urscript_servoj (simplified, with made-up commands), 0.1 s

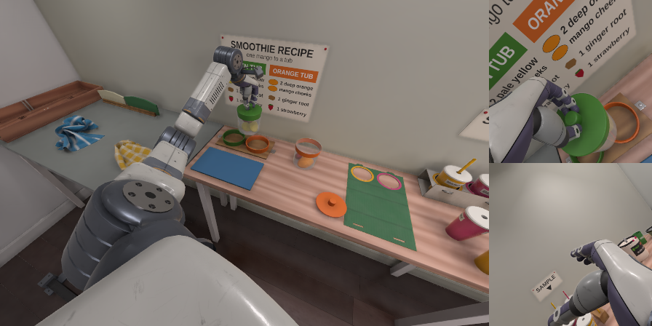R joints -10 26 44 131 -103 41 -134, 460 -388 355, 71 70 -2, 66 -66 36, 96, tips 15 -12 123, 21 106 124, 4 106 125, -13 107 122, -28 104 102. L joints 44 53 -2 75 45 -85 2, 601 582 217, 1 -2 -100, -97 -25 0, 17, tips 15 -30 124, 23 -61 126, 6 -62 125, -10 -43 56, -22 -41 51. Torso joints 664. Base. Head 48 45. Camera 104 61 598, 47 53 -71, 74 -67 0
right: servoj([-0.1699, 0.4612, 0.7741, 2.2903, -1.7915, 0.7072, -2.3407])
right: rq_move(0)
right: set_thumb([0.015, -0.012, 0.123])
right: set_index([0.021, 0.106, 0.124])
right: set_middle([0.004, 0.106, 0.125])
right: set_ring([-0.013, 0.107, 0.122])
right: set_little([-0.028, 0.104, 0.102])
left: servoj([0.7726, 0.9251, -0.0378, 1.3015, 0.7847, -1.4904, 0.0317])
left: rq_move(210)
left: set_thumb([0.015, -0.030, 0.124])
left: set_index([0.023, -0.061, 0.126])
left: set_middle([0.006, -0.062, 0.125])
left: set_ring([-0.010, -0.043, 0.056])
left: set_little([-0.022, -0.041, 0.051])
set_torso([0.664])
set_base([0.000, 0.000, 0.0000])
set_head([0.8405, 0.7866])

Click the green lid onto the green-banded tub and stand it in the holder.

right: servoj([-0.1704, 0.4607, 0.7746, 2.2901, -1.7907, 0.7069, -2.3415])
left: servoj([0.7129, 0.9635, 0.0144, 1.2208, 0.8282, -1.4201, -0.0636])
left: rq_move(250)
left: set_thumb([0.017, -0.051, 0.118])
left: set_index([0.021, -0.048, 0.122])
left: set_middle([0.006, -0.052, 0.121])
left: set_ring([-0.011, -0.043, 0.056])
left: set_little([-0.021, -0.041, 0.051])
set_base([0.000, 0.000, 0.0001])
